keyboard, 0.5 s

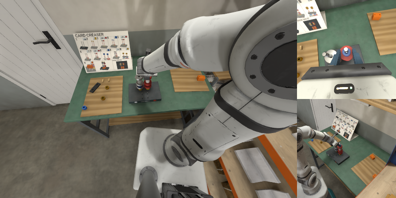R -6 451 470, 3 77 64, 100 -1 -3, 36. Base. Camera 646, 0 85 53, 100 0 0

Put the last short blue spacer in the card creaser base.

> a35 r35 s39 e3 z7
